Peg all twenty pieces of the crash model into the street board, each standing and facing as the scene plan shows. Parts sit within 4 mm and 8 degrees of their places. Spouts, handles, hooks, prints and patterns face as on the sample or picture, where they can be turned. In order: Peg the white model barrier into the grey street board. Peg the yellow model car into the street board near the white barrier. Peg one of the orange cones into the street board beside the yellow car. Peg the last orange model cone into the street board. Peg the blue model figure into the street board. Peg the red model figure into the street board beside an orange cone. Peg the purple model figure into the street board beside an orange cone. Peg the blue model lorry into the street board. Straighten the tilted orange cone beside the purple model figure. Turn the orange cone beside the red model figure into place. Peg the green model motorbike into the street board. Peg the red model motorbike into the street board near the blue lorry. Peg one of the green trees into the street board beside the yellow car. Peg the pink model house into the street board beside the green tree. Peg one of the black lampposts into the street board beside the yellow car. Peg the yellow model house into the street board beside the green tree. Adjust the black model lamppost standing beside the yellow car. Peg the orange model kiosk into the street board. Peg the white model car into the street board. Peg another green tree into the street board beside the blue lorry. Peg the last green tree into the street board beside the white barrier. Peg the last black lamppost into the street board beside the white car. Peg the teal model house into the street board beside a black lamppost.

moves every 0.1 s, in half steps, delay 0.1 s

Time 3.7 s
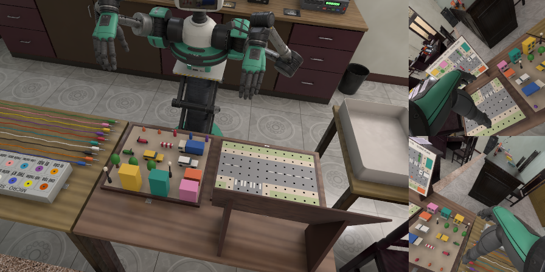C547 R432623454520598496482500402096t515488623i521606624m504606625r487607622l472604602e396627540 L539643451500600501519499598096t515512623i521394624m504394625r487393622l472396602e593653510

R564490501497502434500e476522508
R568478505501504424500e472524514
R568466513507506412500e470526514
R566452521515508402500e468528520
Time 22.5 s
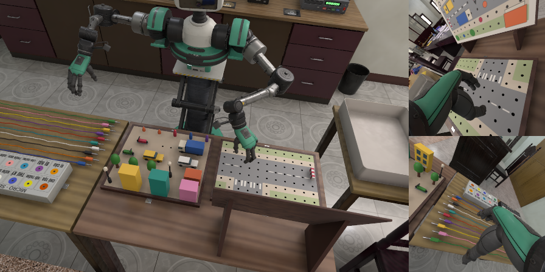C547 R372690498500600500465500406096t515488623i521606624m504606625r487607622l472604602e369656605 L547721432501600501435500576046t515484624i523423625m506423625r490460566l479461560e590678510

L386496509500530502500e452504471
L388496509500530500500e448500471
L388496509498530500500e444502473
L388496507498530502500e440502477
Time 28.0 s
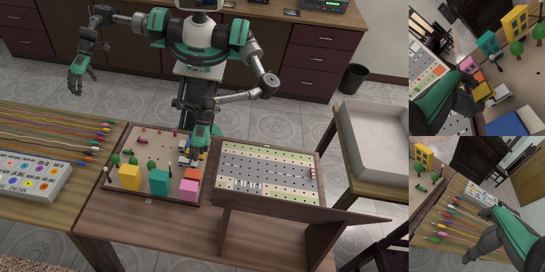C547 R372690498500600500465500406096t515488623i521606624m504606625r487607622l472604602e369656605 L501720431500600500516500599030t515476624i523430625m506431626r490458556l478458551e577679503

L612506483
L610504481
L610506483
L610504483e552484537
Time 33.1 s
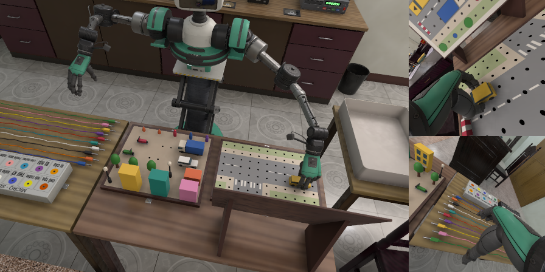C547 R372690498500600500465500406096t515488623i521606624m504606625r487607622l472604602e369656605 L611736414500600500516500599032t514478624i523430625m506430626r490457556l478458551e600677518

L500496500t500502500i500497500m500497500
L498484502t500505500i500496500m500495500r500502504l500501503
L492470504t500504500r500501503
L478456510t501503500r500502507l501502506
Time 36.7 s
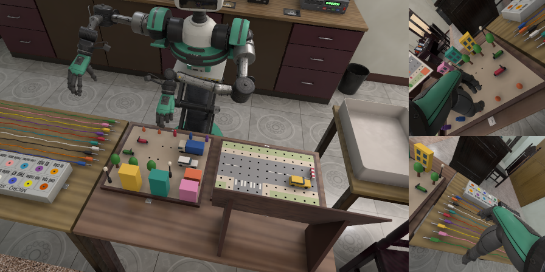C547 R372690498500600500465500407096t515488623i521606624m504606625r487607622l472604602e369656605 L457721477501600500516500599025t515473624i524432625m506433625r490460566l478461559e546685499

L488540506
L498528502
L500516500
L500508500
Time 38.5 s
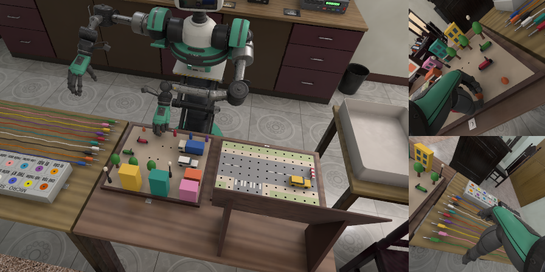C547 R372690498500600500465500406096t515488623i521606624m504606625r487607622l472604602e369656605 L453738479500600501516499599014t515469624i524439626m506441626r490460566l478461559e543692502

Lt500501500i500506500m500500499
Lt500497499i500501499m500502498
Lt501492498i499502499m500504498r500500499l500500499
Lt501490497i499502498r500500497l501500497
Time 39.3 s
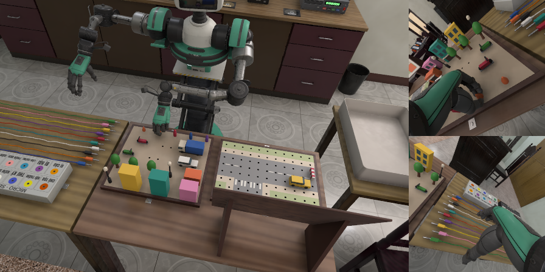C547 R372690498500600500465500406096t515488623i521606624m504606625r487607622l472604602e369656605 L453738479500600501517499599010t515467624i524442625m507443626r490460563l479461557e543692502

Lt500493498r500499498l500499498
L500496500r500499498l500499498
L500492500
L498488500i500504499r500499498
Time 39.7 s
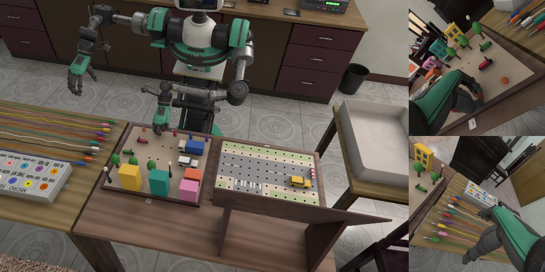C547 R372690498500600500465500406096t515488623i521606624m504606625r487607622l472604602e369656605 L453738479500600501517499599010t515467624i523442625m507443626r490459560l479459554e543692502

L500486500l500500499
L500490502t500493498
hold
Lt500492498m499505498r499499499
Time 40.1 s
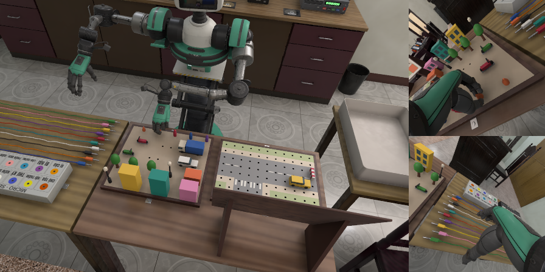C547 R372690498500600500465500406096t515488623i521606624m504606625r487607622l472604602e369656605 L453736479500600501517499599010t515468624i524443625m507443626r490458558l478459553e543691502

hold
hold
L500492500m500504498
L500486500
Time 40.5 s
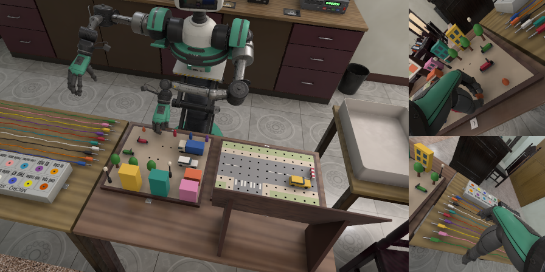C547 R372690498500600500465500406096t515488623i521606624m504606625r487607622l472604602e369656605 L452736479500600501517499599009t515467624i524443625m506443626r490458558l478459553e542691502

L502486498
L504494496
L508498494
L510500492
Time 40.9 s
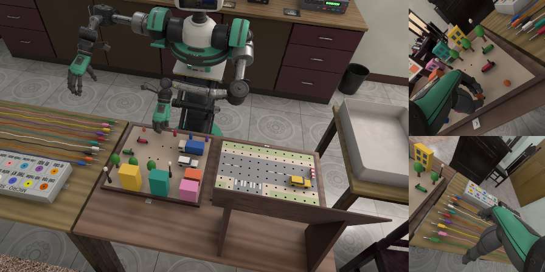C547 R372690498500600500465500406096t515488623i521606624m504606625r487607622l472604602e369656605 L453734478500600501516499599009t515467624i524443625m506443626r490458558l478459553e543690501

L508504494e508494496
L504508498
L502508500
L500508500
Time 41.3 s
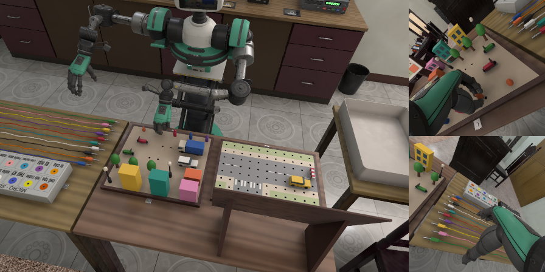C547 R372690498500600500465500406096t515488623i521606624m504606625r487607622l472604602e369656605 L454735477500600501517499599009t515467624i524443625m506443625r490458558l478459553e544690501

L500508500
hold
hold
L500496500t501491497i499504498
L502482500t502485495i498507497m500507497
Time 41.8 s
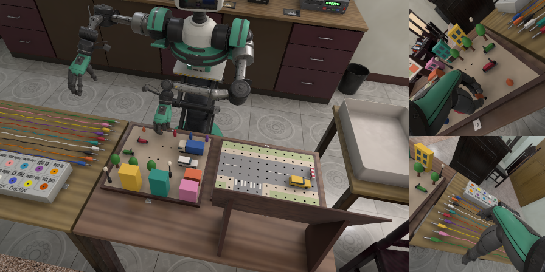C547 R372690498500600500465500406096t515488623i521606624m504606625r487607622l472604602e369656605 L454735477500600501516499599009t515467624i524443625m506443625r490458558l478459553e544690501

L506458498t502482494i498508497m499508497r500500499l500499499
L514438496r500499499
L536428486r500499498
L560428475t501484495i498509497m500508496l501500499e554466489
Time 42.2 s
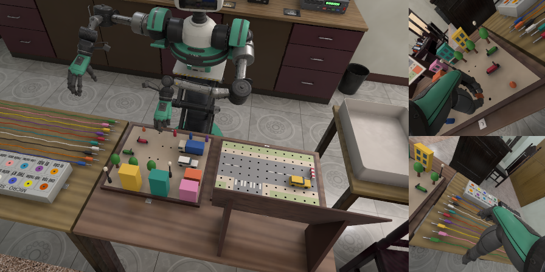C547 R372690498500600500465500406096t515488623i521606624m504606625r487607622l472604602e369656605 L455728477500600501516499599008t515466624i524443625m506444626r490458557l478458552e545688500

L584444463e578470493
L597462457e590478503
L603482455e596490513
L603492453e596490521
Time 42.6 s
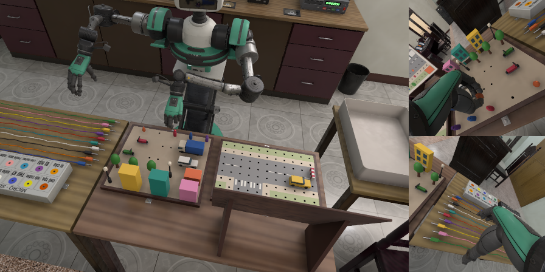C547 R372690498500600500465500406096t515488623i521606624m504606625r487607622l472604602e369656605 L471716470500600501516499599008t515466624i524443625m506444625r490457556l478458551e559682499

L605502453
L605504453
L605506455
L605508455
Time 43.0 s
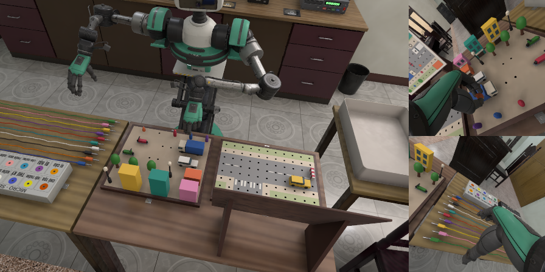C547 R372690498500600500465500406096t515488623i521606624m504606625r487607622l472604602e369656605 L492716460500600501517499599008t515466624i524443625m506444625r490457556l478458551e579681504

L605508453e574482543
L603508453e566478543
L603506453
L603506453
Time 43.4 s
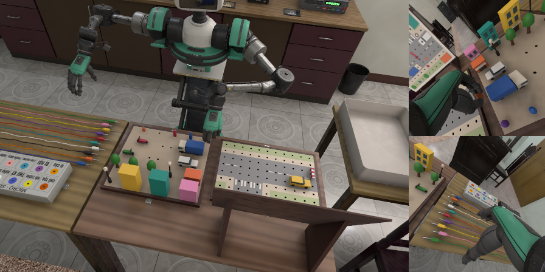C547 R372690498500600500465500406096t515488623i521606624m504606625r487607622l472604602e369656605 L513718451500600501516499599008t515466624i524443625m506444625r490457556l478458551e594678513

L605508455
L605508455
L605508455502500500500
L603508453
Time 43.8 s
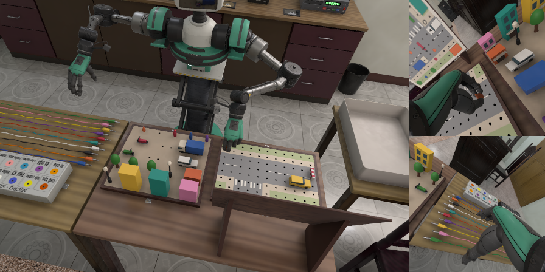C547 R372690498500600500465500406096t515488623i521606624m504606625r487607622l472604602e369656605 L534719441500600501516499599008t515466624i524443625m506444625r490457556l478458551e603675521

L603508453
L605508453
L603508455t500484495
L603510455e506490504
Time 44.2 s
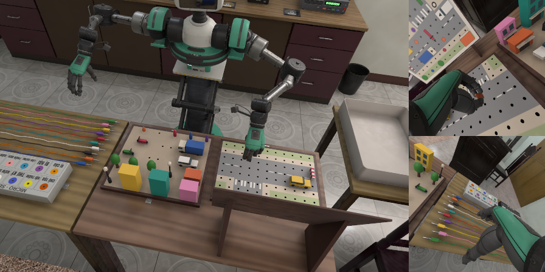C547 R372690498500600500465500406096t515488623i521606624m504606625r487607622l472604602e369656605 L555721432500600502516498599008t515466624i524443625m506444625r490457556l478458551e607673525

L601514455500500502500
L601518455
L586528463
L568534471
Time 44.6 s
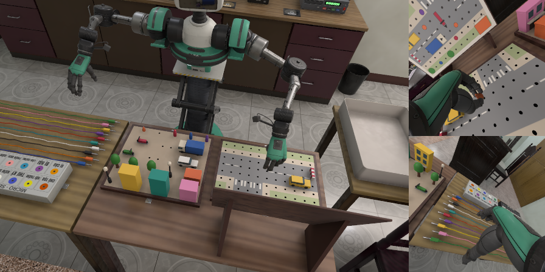C547 R372690498500600500465500406096t515488623i521606624m504606625r487607622l472604602e369656605 L576724422499600502516498599008t515466624i524443625m506444625r490457556l478458551e607672525

L542538480
L522536488
L508526496
L502516500
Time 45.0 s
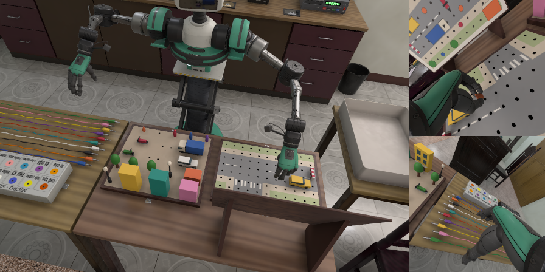C547 R372690498500600500465500407096t515488623i521606624m504606625r487607622l472604602e369656605 L587731418499600502516498599008t515466624i524443625m506444625r490457556l478458551e605675523

hold
hold
hold
hold
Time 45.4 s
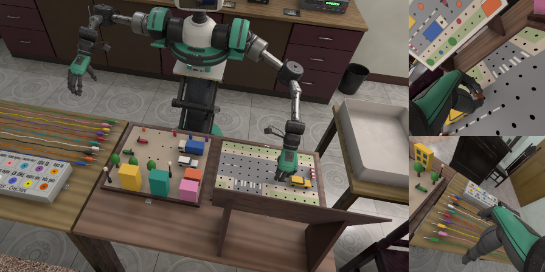C547 R372690498500600500465500406096t515488623i521606624m504606625r487607622l472604602e369656605 L587733418499600502516498599008t515466624i524443625m506444625r490457556l478458551e605675523

hold
L502502500
L502506500
L500508500
L500508500
L500510502
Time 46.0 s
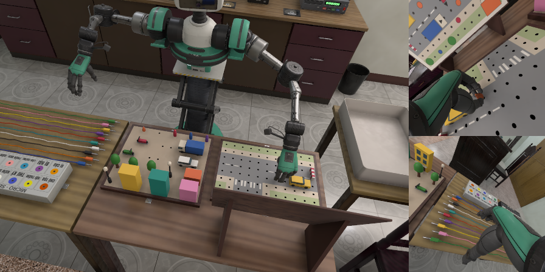C547 R372690498500600500465500406096t515488623i521606624m504606625r487607622l472604602e369656605 L587734417499600502516498599008t515466624i524443625m506444625r490457556l478458551e605676523

L500512502
hold
hold
hold
hold
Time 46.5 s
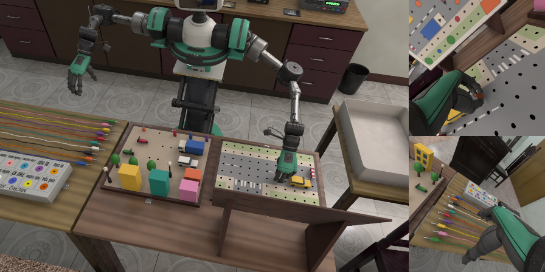C547 R372690498500600500465500406096t515488623i521606624m504606625r487607622l472604602e369656605 L587735418499600502516499599008t515466624i524443625m506444625r490457556l478458551e605676523

hold
L502510502498500498500t501475490i497513495m500511495
L502514504496500498500t502470486i497516493m499514493
L502514504496500498500t502469486
hold
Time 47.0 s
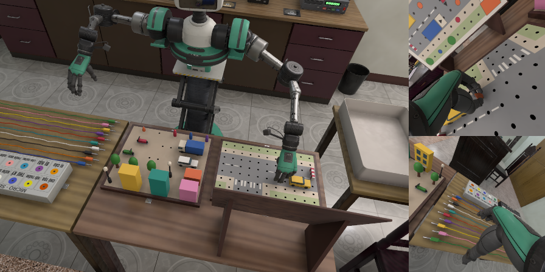C547 R372690498500600500465500406096t515488623i521606624m504606625r487607622l472604602e369656605 L587736418500600499516501599006t514465624i524443625m506444625r490457556l478458551e605676524

L502512502t503471487i496516493m500514493
hold
hold
hold
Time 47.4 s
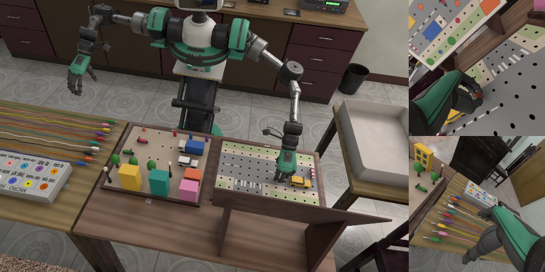C547 R372690498500600500465500407096t515488623i521606624m504606625r487607622l472604602e369656605 L587736418500600498516502599006t514465624i523443625m504444625r490457556l478458551e606676524

L502504500t502485495i499509497m501508497
L502498498t501500500i501500500m500501500
Lt500501500i500499500m500499500
Lt500501500i500498500m499498500
L500498500t499501500i499498500
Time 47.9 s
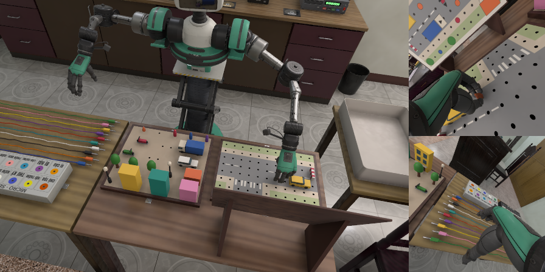C547 R372690498500600500465500406096t515488623i521606624m504606625r487607622l472604602e369656605 L587736418500600499516501599009t514467624i523442626m504443626r490457556l478458551e606676524

L500496500t500502500i499498500m500497500
L500490500t500506500i500493500m501492500r500501504l500501503
L500484500
L500474500t501503500i501496500m502495500r500502507l501502506
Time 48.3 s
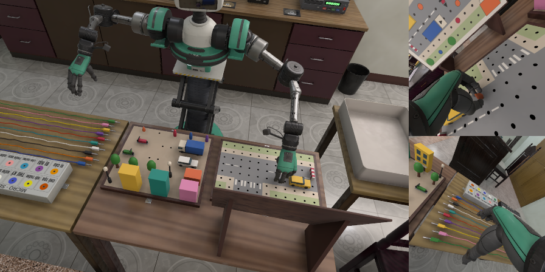C547 R372690498500600500465500406096t515488623i521606624m504606625r487607622l472604602e369656605 L587735418500600499516501599015t514469624i522438626m504439626r490457556l478458551e606676524

L500466502r500500504l501501504
L500474502502500500500r500499503l500500503
Lr500500502l500500502
L498500500502500500500
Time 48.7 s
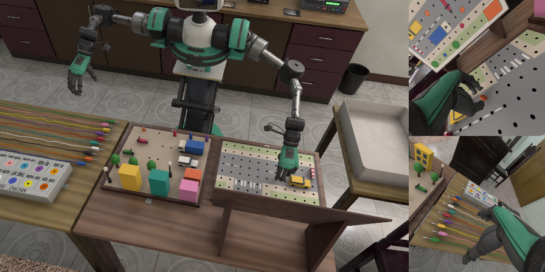C547 R372690498500600500465500406096t515488623i521606624m504606625r487607622l472604602e369656605 L587729418500600499516501599023t515473624i523434626m506435626r490458563l479460557e606674525

Lm500499500
Lt500496501i500506500m500506500r500501502l501501502
hold
Lt500495500i500506500
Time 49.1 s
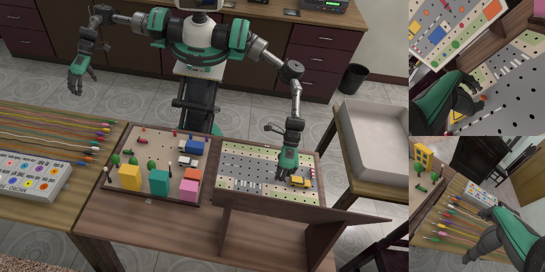C547 R372690498500600500465500406096t515488623i521606624m504606625r487607622l472604602e369656605 L587730418500600500516500599023t515472624i523434626m506434626r490459564l478460558e606674524

Lt500493500i500506500m500506500
Li500506500m500506500
Lt500495500i500506500m500506500
Lt500494499i500507499m500506499
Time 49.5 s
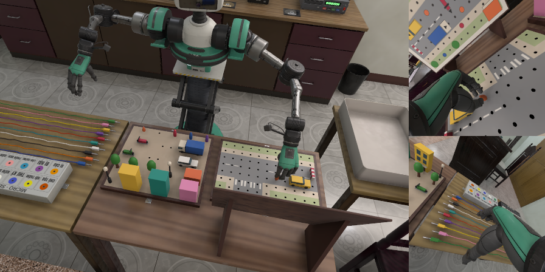C547 R372690498500600500465500406096t515488623i521606624m504606625r487607622l472604602e369656605 L587729418500600500516500599009t515466625i524442626m506442626r490459566l479461560e606674524

Lt500494499
Lt500494500
Lt500497499i500502499m500502499l500500499
Lt501490496i499505498m500505497r500500498l500500498
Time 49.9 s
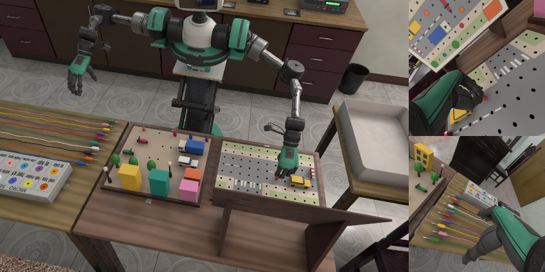C547 R372690498500600500465500406096t515488623i521606624m504606625r487607622l472604602e369656605 L587729418500600500516500599000t515459624i524449625m506449625r490459566l479461560e606674524

Lm500506498r500500497l501500497
Lt501497499i499502500m500502500r500500497
Lr500500497l501500497
L500502500r500500497
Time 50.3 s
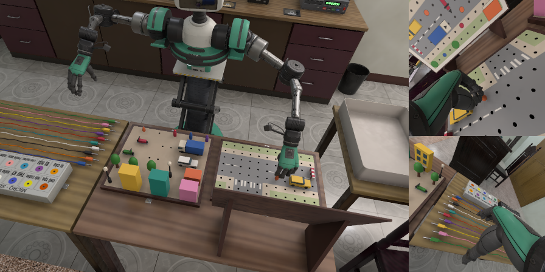C547 R372690498500600500465500406096t515488623i521606624m504606625r487607622l472604602e369656605 L587729418500600500516500599000t515458624i524450625m507450625r490460563l479461557e606674524

L500510500m500502499r500499498l500499498
L500518500t500496499
L500522502i500503499
L500528504t501494498i499504498m500501499
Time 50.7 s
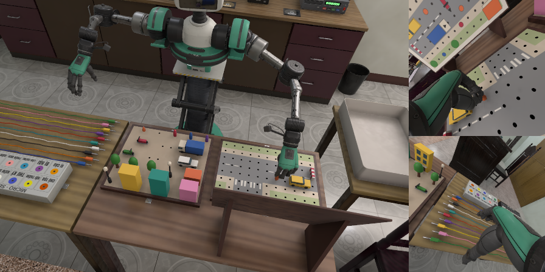C547 R372690498500600500465500406096t515488623i521606624m504606625r487607622l472604602e369656605 L587731418500600500516500599000t515458624i523450625m506452624r490459561l479461555e606675524

L502532504i499503499
L502538504
L504540504
L506538504
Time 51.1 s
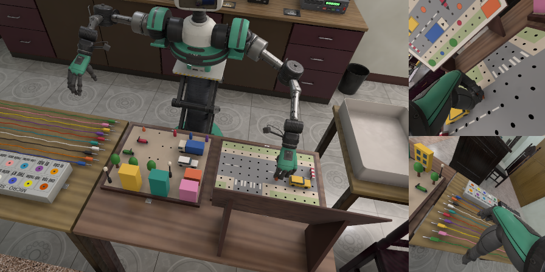C547 R372690498500600499465499407096t515488623i521606624m504606625r487607622l472604602e369656605 L587733418500600499516501599000t516457624i524449626m506454622r490459561l479460555e606676524

Lm500498502
Lt499494498
hold
hold
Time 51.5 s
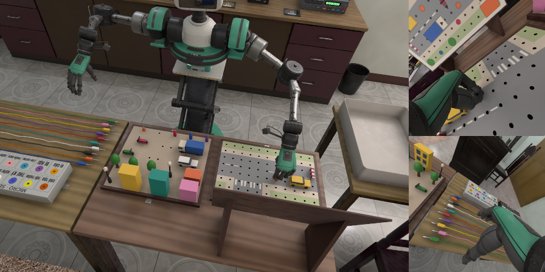C547 R372690499500600499465499407096t515488623i521606624m504606625r487607622l472604602e369656605 L586735418499600498516502599000t517458624i524449626m505456622r490459561l479460555e606676525

hold
L506498498t499495498i498504498m501496502r500500501l500500501
L504472496t499498500i499500500m501494503r500500502l500500502e502482496
L502458494t499507501i500494500m501487503r500501505l500501503
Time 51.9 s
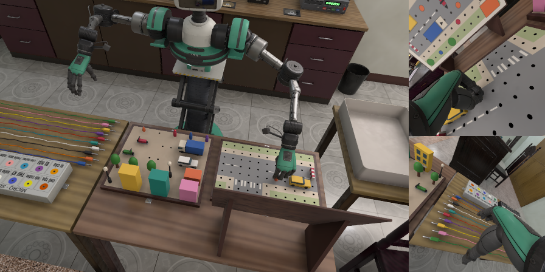C547 R372690498500600499465500407096t515488623i521606624m504606625r487607622l472604602e369656605 L586735419500600499516501599000t516457624i525448626m506455622r490459561l479460555e606676525

L496452502t499515501i500487500m500486501
L474452514t499516501i501486500m500486501l500501502
L456448519t499511500i500489500m500489501l500500502
L432456529m500493501
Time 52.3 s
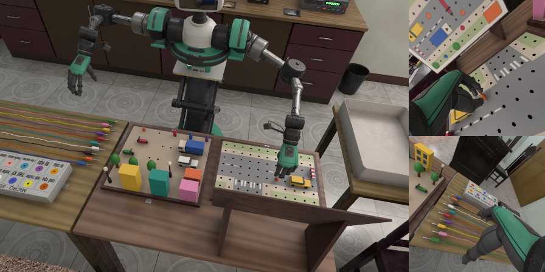C547 R372690498500600500465500406096t515488623i521606624m504606625r487607622l472604602e369656604 L585726419500600500516500599014t515469625i524438626m506440624r490460565l479461558e607673525

L412466537i499498499
L398476541
L395484543500500500500
L393494543
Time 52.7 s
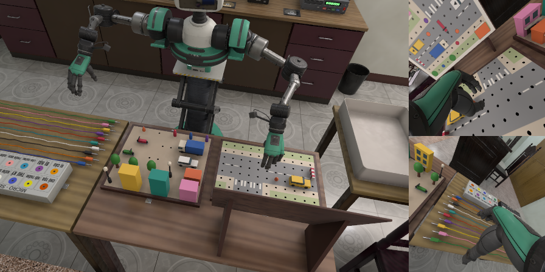C547 R372690498500600500465500406096t515488623i521606624m504606625r487607622l472604602e369656605 L568719426500600500516500599025t515473624i524433625m506433626r490460566l478461559e608671526

L395500543
L395504543e482510480
L393504543e476508474
L393502543
